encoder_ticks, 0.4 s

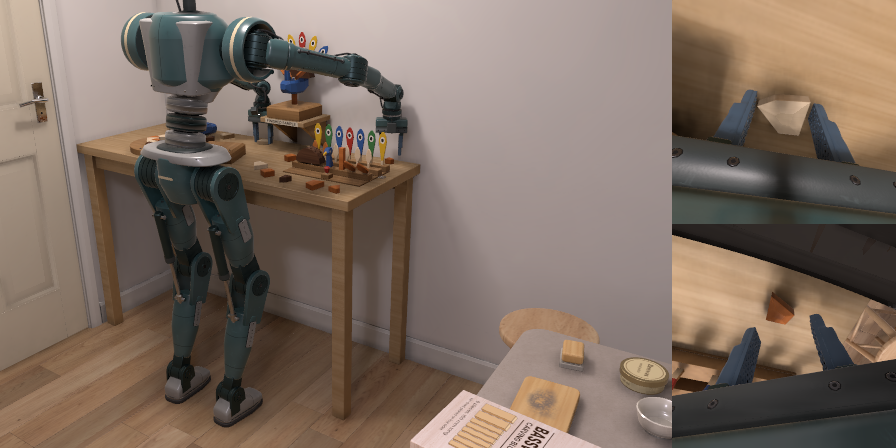R joints 74 38 -98 44 -86 69 157, 575 -395 47, 0 0 -100, 49 -87 0, 53. L joints 76 22 -107 58 -89 64 -138, 557 171 18, -1 -1 -100, -7 100 -1, 55. Torso joints 481. Base. Camera -1442 -1465 643, 78 51 -36, 54 -84 0
2892,2482,928,2551,1073,2828,3830,53,2908,2293,832,2706,1032,2781,479,55,481,0,0,2048

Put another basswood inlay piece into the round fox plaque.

2892,2482,928,2552,1073,2828,3831,53,2910,2295,832,2711,1032,2782,482,45,481,0,0,2048
